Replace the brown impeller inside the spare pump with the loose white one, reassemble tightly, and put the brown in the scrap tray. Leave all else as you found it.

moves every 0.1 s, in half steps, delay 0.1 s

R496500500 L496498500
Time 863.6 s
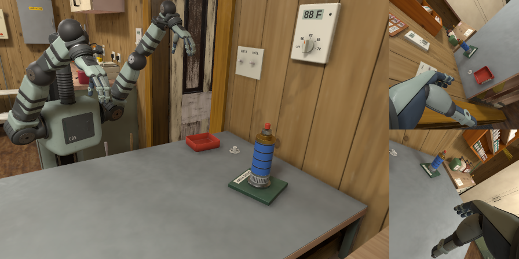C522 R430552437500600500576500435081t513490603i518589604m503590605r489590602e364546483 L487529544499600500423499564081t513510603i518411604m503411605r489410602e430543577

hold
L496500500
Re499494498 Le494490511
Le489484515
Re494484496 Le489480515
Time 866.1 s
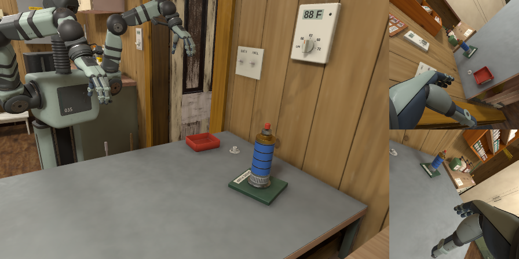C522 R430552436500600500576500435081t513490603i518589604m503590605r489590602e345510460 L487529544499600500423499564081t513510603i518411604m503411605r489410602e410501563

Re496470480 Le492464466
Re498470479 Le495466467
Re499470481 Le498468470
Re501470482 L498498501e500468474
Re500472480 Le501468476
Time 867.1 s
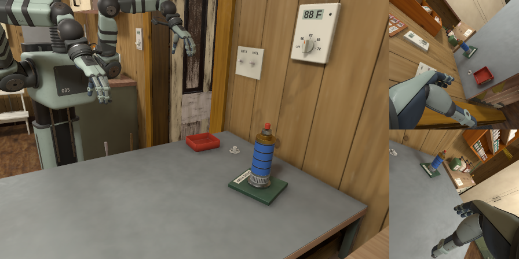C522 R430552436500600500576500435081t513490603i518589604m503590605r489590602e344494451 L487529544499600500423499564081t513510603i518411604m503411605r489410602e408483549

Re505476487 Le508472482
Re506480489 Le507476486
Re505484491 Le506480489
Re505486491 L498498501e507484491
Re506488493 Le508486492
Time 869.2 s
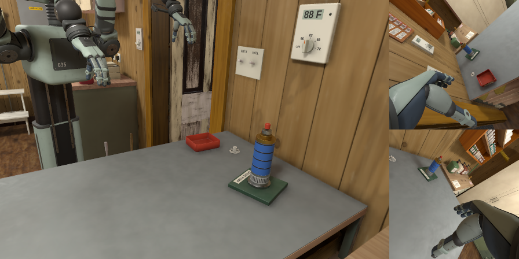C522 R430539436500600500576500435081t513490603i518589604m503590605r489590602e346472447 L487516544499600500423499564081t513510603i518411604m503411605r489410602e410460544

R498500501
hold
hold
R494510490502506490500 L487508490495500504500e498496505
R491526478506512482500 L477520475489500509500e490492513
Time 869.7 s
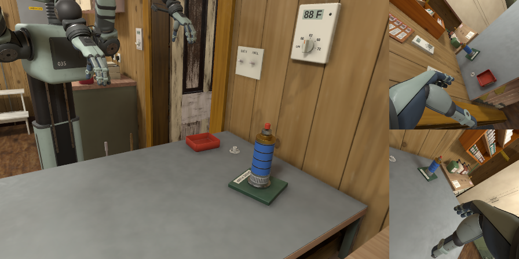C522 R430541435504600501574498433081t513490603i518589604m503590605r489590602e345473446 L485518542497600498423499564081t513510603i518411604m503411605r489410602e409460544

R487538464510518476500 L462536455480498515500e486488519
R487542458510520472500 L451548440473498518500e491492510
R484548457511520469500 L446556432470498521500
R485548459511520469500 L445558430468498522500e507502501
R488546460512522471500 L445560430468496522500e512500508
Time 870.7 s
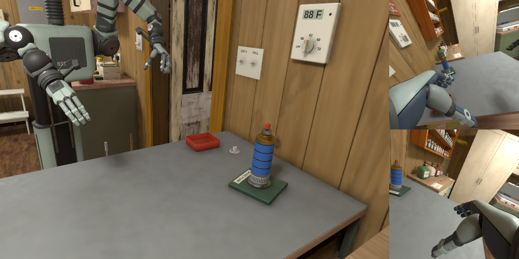C522 R426564414554584509541483410081t513490603i518589604m503590605r489590602e327499427 L458546506464579449420502560081t513510603i518411604m503411605r489410602e417461547

R488548462510522472500 L443562431469496524500e582544490
R488548460510522472500 L445562430469498524500e595558495
R488548462511522469500 L446564432468498522500e599580489
R491546463511520469500 L446564432468496522500e606598495
R490548461511520469500 L443564431466496523500e614624504
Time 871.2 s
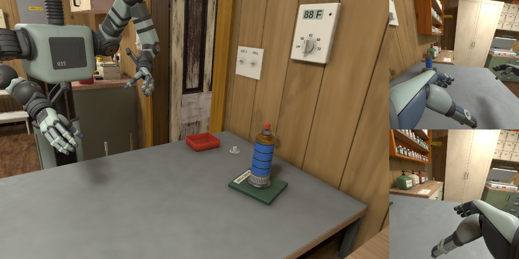C522 R424577403575566503518485403081t513490603i518589604m503590605r489590602e322514423 L443562486452552430418502557081t513510603i518411604m503411605r489410602e441478544

R489546463509520470500 L443560431466498523500e601648503
R489548463509522470500 L443562431466498523500e582668500
R491548463511522469500 L442562429468498522500e553682497
R491548463511522469500 L443562431468496522500
R490546465509520470500 L445558436470498521500e498676496
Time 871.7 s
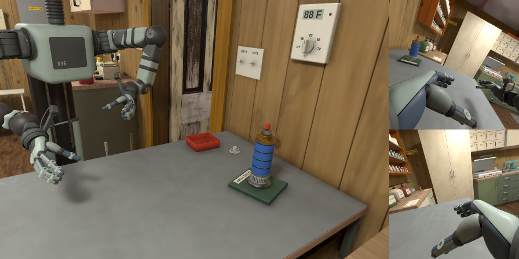C522 R422590392589544493495493400081t513490603i518589604m503590605r489590602e327527423 L428578467447519417416501554081t513510603i518411604m503410605r489410602e458522543

R491540469509518475500 L452546448476498516500e490640508
R494532476509514479500 L474532468485498511500e484598509
R497516488504508488500 L483514485492500506500
R497504499500504496500 L493504499
hold
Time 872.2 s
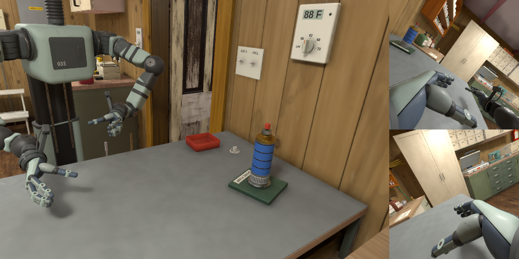C522 R420597385594531485484500401081t513490603i518589604m503590605r489590602e331536424 L421585458447504415415500553081t513510603i518411604m503411605r489410602e456544544

hold
L499498503
hold
R502496504
R502494504 L500498504
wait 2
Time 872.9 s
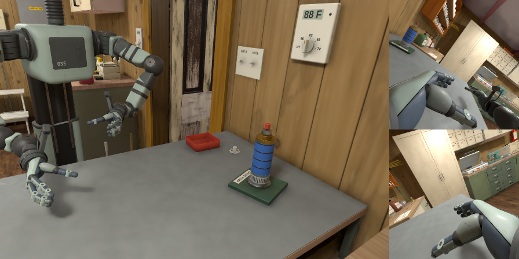C522 R421596386594531485484500401081t513490603i518589604m503590605r489590602e331536424 L421585458447504415415500553081t513510603i518411604m503411605r489410602e456544544

hold
Le504510514
Le508528536
Le511540552
Le506544556
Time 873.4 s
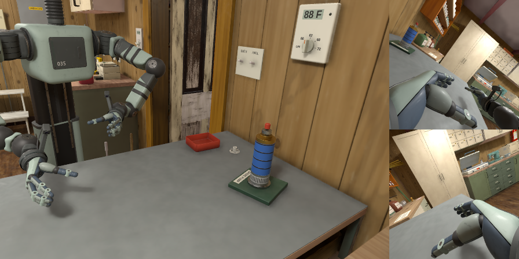C522 R421596386594531485484500401081t513490603i518589604m503590605r489590602e331536424 L421585458447504415415500553081t513510603i518411604m503411605r489410602e457549550

Le501544554
Le495546550
Le492546549
Le487546547
Le484546544
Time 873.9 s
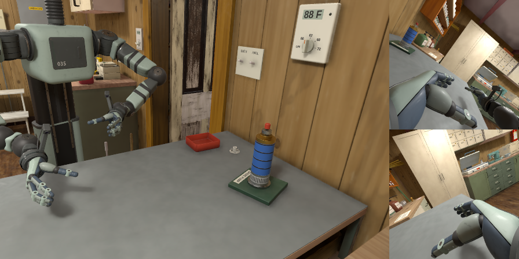C522 R421596386594531485484500401081t513490603i518589604m503590605r489590602e331536424 L421585458447504415415500553081t513510603i518411604m503411605r489410602e456561564

Le478544540
L502500504e474544537
Le472544536
Le467544531
Le464542528
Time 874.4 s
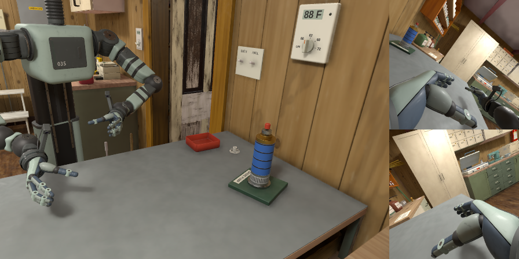C522 R421596386594531485484500401081t513490603i518589604m503590605r489590602e331536424 L421585458447504415415500553081t513510603i518411604m503411605r489410602e449573574

Le468536522
hold
hold
R499498503
hold
hold
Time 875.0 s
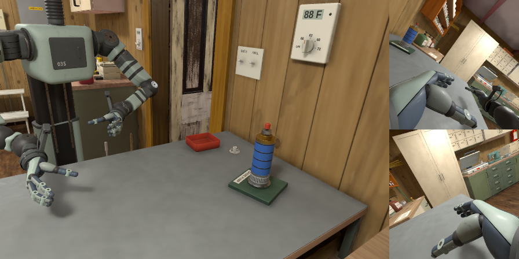C522 R421596386594531485484500401081t513490603i518589604m503590605r489590602e331536424 L421585458447504415415500553081t513510603i518411604m503411605r489410602e445577577

B502501502
B509504510
B520509520
B530513530
B538517539
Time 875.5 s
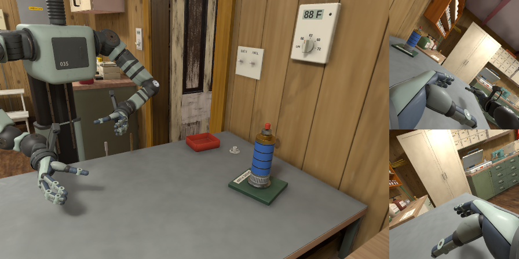C522 R436596388595531490489500401081t513490603i518589604m503590605r489590602e345536421 L432584460451504413413501549081t513510603i518411604m503411605r489410602e451577580

B545521546
B549523550
B551524552
L495498505 B550524553
B548523550
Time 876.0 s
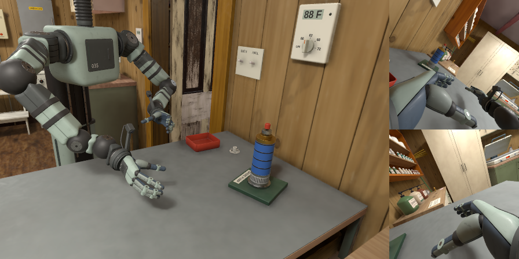C522 R492596401595531507508500400081t513490603i518589604m503590605r489590602e396536417 L476585471468504405405500532081t513510603i518411604m503411605r489410602e471577593

B543520545
B537517538
B528513529
B518508519
B508503509
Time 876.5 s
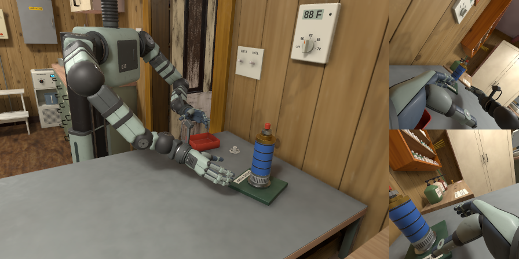C522 R529596417593531519520500402081t513490603i518589604m503590605r489590602e431536420 L504585485480503402402500520081t513510603i518411604m503411605r489410602e483577604

hold
hold
hold
hold
hold
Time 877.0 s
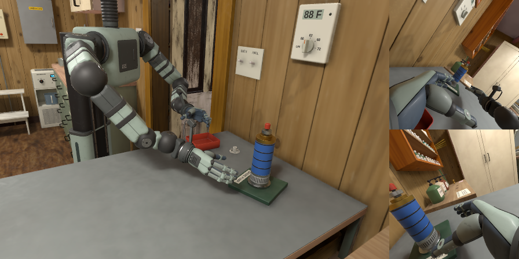C522 R529596417593531519521500402081t513490603i518589604m503590605r489590602e432536420 L503585484481504402402500519081t513510603i518411604m503411605r489410602e483577604

hold
hold
hold
hold
hold
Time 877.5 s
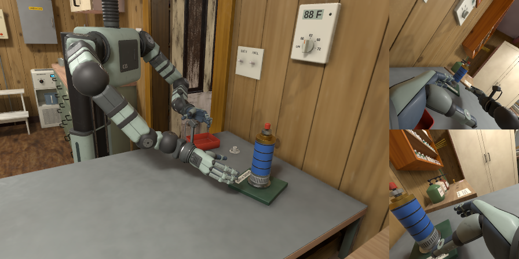C522 R529596417593531519521500402081t513490603i518589604m503590605r489590602e432536420 L504585484481504402402500519081t513510603i518411604m503411605r489410602e483577604

E493504
E471519
E439540
E407561
E386574
E384576
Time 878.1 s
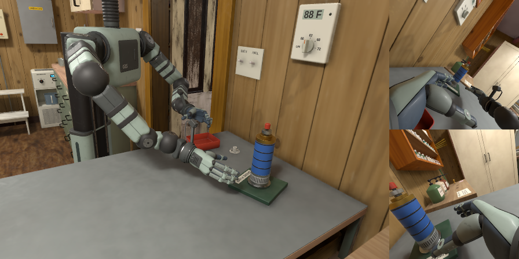C522 R529596417593531519521500402081t513490603i518589604m503590605r489590602e432536420 L504585484481504402402500519081t513510603i518411604m503411605r489410602e483577604

E401565
E434543
hold
hold
hold
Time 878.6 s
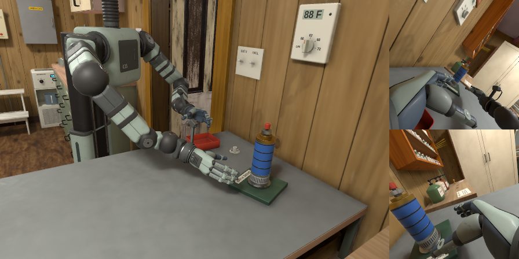C522 R529596417593531519521500402081t513490603i518589604m503590605r489590602e432536420 L504585484481504402402500519081t513510603i518411604m503411605r489410602e483577604

hold
hold
hold
R514504507
R532510509
R556518515
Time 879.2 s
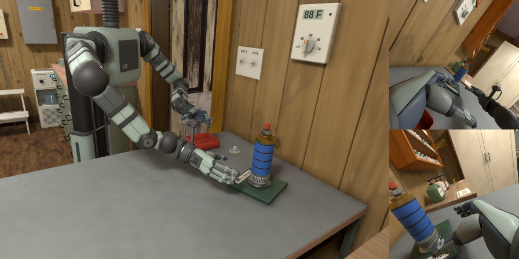C522 R531597417593531520521500402081t513490603i518589604m503590605r489590602e435537422 L503585484481504402402500519081t513510603i518411604m503411605r489410602e483577604

R570522519
R568522520
R556518515
R542514511500500500500
R536510511
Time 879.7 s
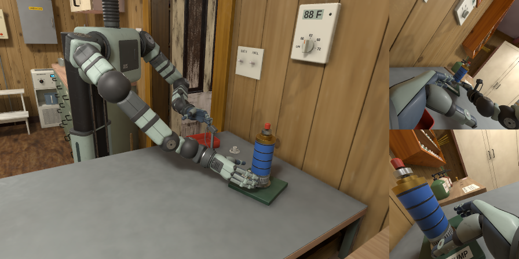C522 R549603421593531520521500402081t513490603i518589604m503590605r489590602e447544432 L504585484481504402402500519081t513510603i518411604m503411605r489410602e483577604

R532510509
R528506508
R515504505
hold
R498496501500500500500
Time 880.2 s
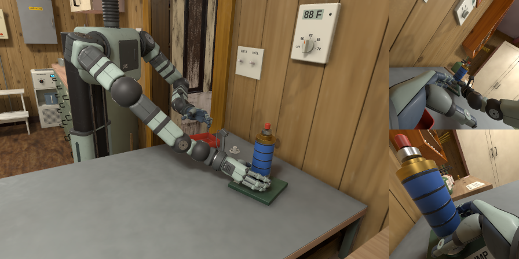C522 R555605423593531520521500402081t513490603i518589604m503590605r489590602e451548437 L504585485481504402402500519081t513510603i518411604m503411605r489410602e483577604

R497496503
hold
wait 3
R497498500
hold
hold
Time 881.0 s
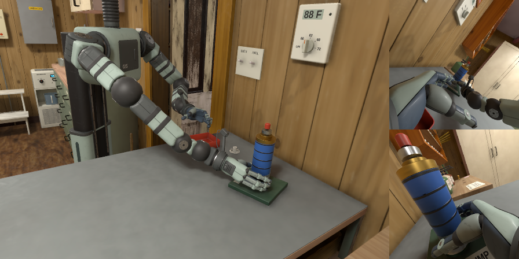C522 R555605422593531520521500402081t513490603i518589604m503590605r489590602e451548437 L504585485481504402402500519081t513510603i518411604m503411605r489410602e483577604

hold
Rt500503501i500497501m500497500r500497500
Rt500507501i500493501m500493500r500493500
Rt500510501i500491501m500490500r500491500
Rt500510500i500490500m500489500r500490500
Rt500510500i500490500m500489500r500489500
Rt500510500i500491500m500490500r500490500
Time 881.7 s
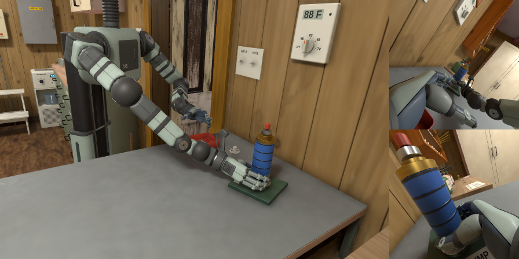C522 R555605423593531520521500402061t513502604i518575606m503576605r490576602e451548437 L504585485481504402402500519081t513510603i518411604m503411605r489410602e483577604

Rt500507501i500499501m500501500r500497500
Rt501519500i500495501m500500499
Rt502531495i500488499m500496499
Rt502534494i499485499m500493500
Rt502535491i499481497m500490499r500499500
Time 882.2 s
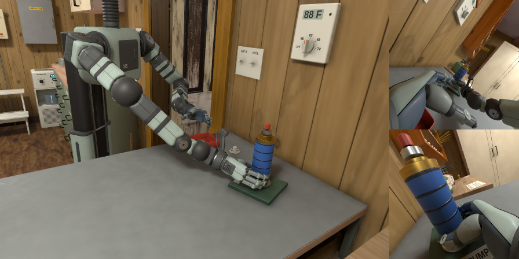C522 R555605424593531521522500402052t513508605i517571606m503573605r489574602e451548437 L504585485481503402402500519081t513510603i518411604m503411605r489410602e483577604

Ri499480497m500488499r500495500
Rt503534491m500489498r500494500
Rt503535491
Rt502532493i500484498m500492499
Rt502526495i500488498m500494499r500497500
Rt501520497i500491499m500496499r500498500
R492496497t502527495i500487498m500494499r500497500
R486496499t502529495
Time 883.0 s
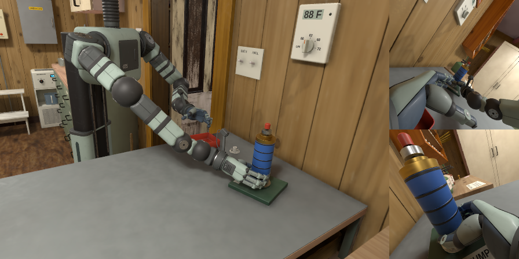C522 R555605423593531520521500402052t513507605i518571606m503572605r489572602e451548437 L504585485481504402402500519081t513510603i518411604m503411605r489410602e483577604

R479496500t502531494i500485498m500492499
R474496501t502532493i499483498m501491499r500496499
R473496502
Rm500489498
hold
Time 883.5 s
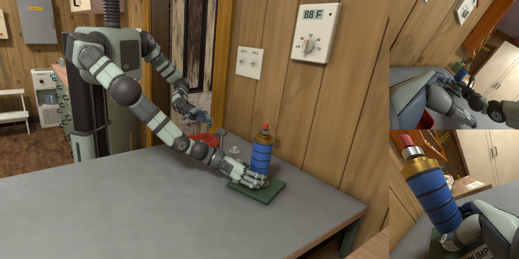C522 R553605424593531520521500402051t513509605i517572606m503573605r489573602e449546435 L504585484481504402402500519081t513510603i518411604m503411605r489410602e483577604

hold
hold
R474496507t502529494i500482498m501490499r501495500
R458496513
R440496520t501527494i500483498
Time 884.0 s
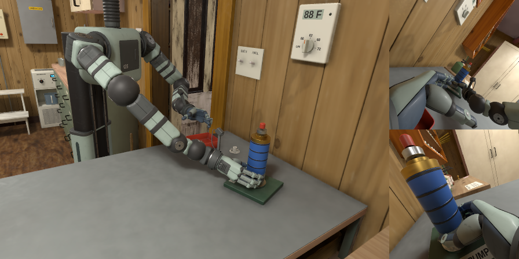C522 R549605425593531520521500402052t513509605i518572606m504573605r489573602e448545433 L504585484481504402402500519081t513510603i518411604m503411605r489410602e483577604

R432496525
R429496528
R430496526e473494478
R432496525
R433496526t501526495m500490498r500496500
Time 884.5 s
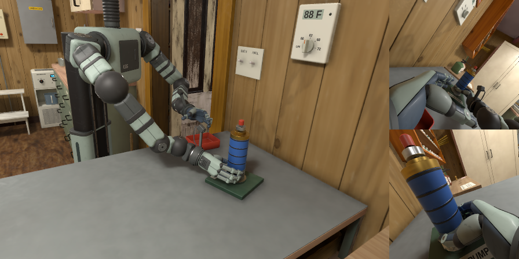C522 R534605430593531520521500402052t513509605i518572606m504574605r490573602e441542427 L504585484481504402402500519081t513510603i518411604m503411605r489410602e483577604

R431496528
R430496529t501525495i500483498
R430496526
R431496528
R439496524
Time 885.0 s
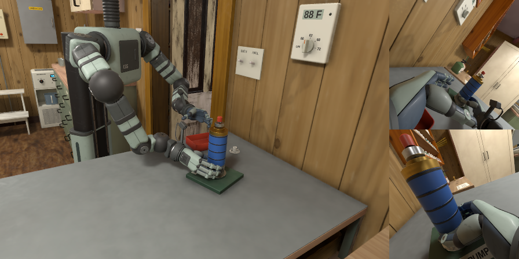C522 R517605437593531520521500402052t513509605i518572606m503574605r489573602e440541426 L504585484481504402402500519081t513510603i518411604m503411605r489410602e483577604

R449496520
R466496513
hold
hold
hold
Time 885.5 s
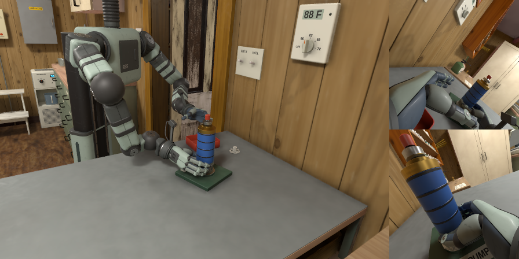C522 R512605439593531520521500402052t512509605i518572606m503573605r489573602e440543426 L504585484481504402402500519081t513510603i518411604m503411605r489410602e483577604

R495496504t501513499i500492500m500495500r500498500
R498498501t500501500i500501500m500500501r500501500
Rt500499500m500501500
Ri500501500r500501500
Ri500501500m500501500r500501500
R496498501t500499500i500501500m500501500r500502500
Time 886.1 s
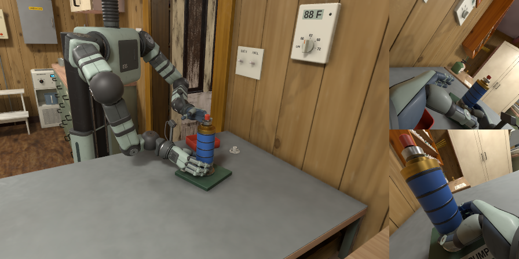C522 R512605438593531520521500402056t512506605i518574606m503575605r489574602e440543426 L504585484481504402402500519081t513510603i518411604m503411605r489410602e483577604

R482492497t500496500i500505500m500505500r500505500
R464484495t500490499i500508500m500508500r500508500e471502482
R447472491t500488499i500510500m500510500r500509500e448504471
R438464490t500490500i500508499m500510500r500510500e429502464
R450456491i500505499m500506500r500506500e434490467
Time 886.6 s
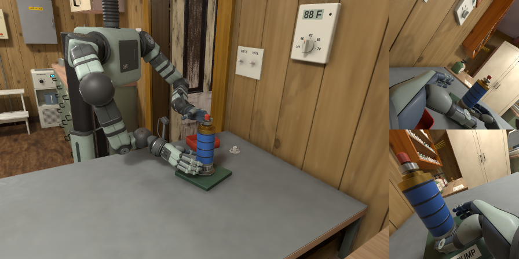C522 R502600436593531520521500402080t512494604i518586605m503586606r489586602e430543421 L504585484481504402402500519081t513510603i518411604m503411605r489410602e483577604

R466452495497498503500i500501500m500502500r500502500e451474474
R483454499493496514500t500501501i500501500m500499500r500498500e458448473
R493458501488492526500i500499500m500497500
R496458501487490530500
R494458502488490532500
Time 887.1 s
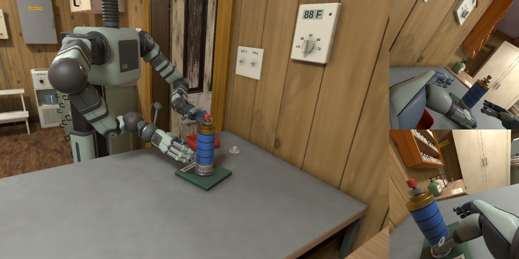C522 R498589435586547522526497403080t512493604i518584606m503586605r489586602e416529414 L504585484481504402402500519081t513510603i518411604m503411605r489410602e483577604

R497462505490492528500e447424491
R497466505491494523500e465434499
R501470507490492522500e480440501
R501468504490492522500e499440508
R500462500488494523500e522430516
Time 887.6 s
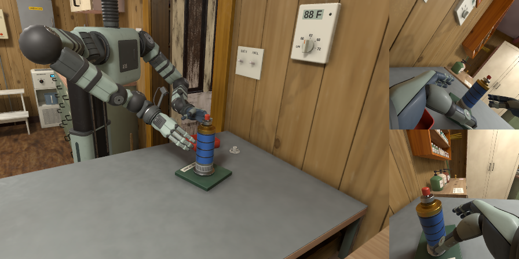C522 R498581436573565522533495406078t512493604i518582606m503586605r489586602e408512413 L504585484481504402402500519081t513510603i518411604m503411605r489410602e483577604

R499458498488494526500e542414527
R500454497487494530500 L502498493
R502450499485494534500 L507500481
R504448499485492534500 L514500458
R506450500485492534500 L523502438
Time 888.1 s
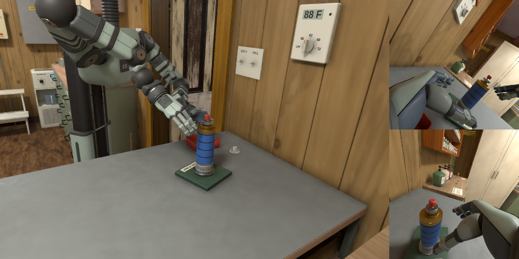C522 R498569435552584518541494409078t512494604i518582606m503586605r489586602e417490422 L506585480481503402402500519081t513510603i518411604m503411605r489410602e484578599

R507458502485492534500 L525502422
R510462505485492534500 L529502414
R514464507486492533500 L530502416e501498409
R517464507488492529500 L527502421e496494413
R530464511488492529500 L522502436e495490427
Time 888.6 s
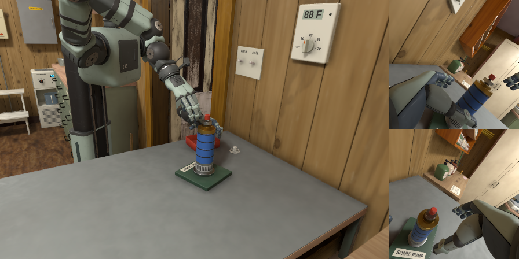C522 R501559435523597509549496413078t512494604i518582606m503586605r489586602e425477435 L513587458480503402402500520081t513510603i518411604m503411605r489410602e486577577

R549462513487492530500 L516498454500500500500e496488443
R557470517488492529500 L509500474e497492466
R553484518490492525500 Le500496484
R536492514492494515500
R514496507497498505500
